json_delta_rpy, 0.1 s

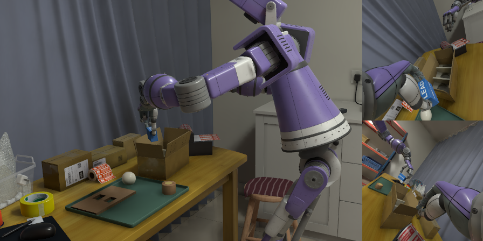R 467 -205 221, 25 52 -82, 36 74 57, 0, tips 15 42 123, 24 50 125, 6 50 125, -10 41 60. L 481 198 226, 4 -11 -99, -68 73 -11, 57, tips 15 -11 124, 24 -83 125, 6 -83 125, -10 -43 56. Base. Camera -400 1697 682, 43 -87 -24, -90 -44 -3

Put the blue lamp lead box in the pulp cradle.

{"left": {"position": {"x": 3.3, "y": -20.3, "z": 0.1}, "rotation": {"roll": -0.1, "pitch": 0.6, "yaw": 4.0}, "grip": 0.44}}
